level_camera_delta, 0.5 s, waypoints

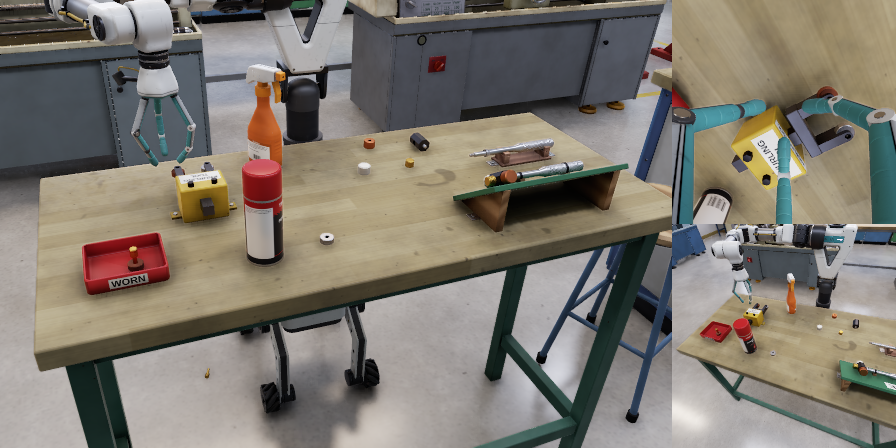R -353 611 1222, 0 100 -1, 63 1 78, 46, tips 0 -29 199, 25 15 199, -25 15 199. Base. Camera 1714, 1 54 84, 100 -3 0

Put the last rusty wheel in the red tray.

R504551564500500500498t500502500i498499500m502499500 B500501500
